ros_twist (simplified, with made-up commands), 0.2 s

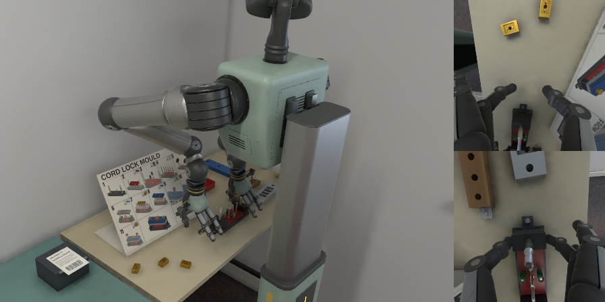R 294 -230 46, 0 -24 -97, -99 -11 3, 52, tips 0 -36 145, 23 78 145, 0 33 146, -23 82 144. L 268 65 88, 0 0 -100, 99 15 0, 44, tips 0 32 145, 23 -101 130, 0 -30 147, -23 -102 129. Base. Camera -629 968 1018, 58 -68 -44, -73 -68 8

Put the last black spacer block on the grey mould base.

right_twist: {linear: {x: 0.002, y: 0.002, z: 0.001}, angular: {x: 0.01, y: 0.01, z: 0.00}}
right_gripper: {position: 0.052}
right_thumb: {thumb_x: 0.000, thumb_y: 0.000, thumb_z: 0.000}
right_index: {index_x: 0.000, index_y: 0.000, index_z: 0.000}
right_middle: {middle_x: 0.000, middle_y: 0.006, middle_z: -0.005}
right_ring: {ring_x: 0.000, ring_y: 0.000, ring_z: 0.000}
left_twist: {linear: {x: -0.119, y: 0.173, z: -0.068}, angular: {x: -0.05, y: 0.07, z: 0.61}}
left_gripper: {position: 0.044}
left_thumb: {thumb_x: 0.000, thumb_y: 0.000, thumb_z: 0.000}
left_index: {index_x: 0.000, index_y: 0.000, index_z: 0.000}
left_middle: {middle_x: 0.000, middle_y: 0.000, middle_z: 0.000}
left_ring: {ring_x: 0.000, ring_y: 0.000, ring_z: 0.000}
cmd_vel: {linear: {x: 0.000, y: 0.000}, angular: {z: 0.00}}
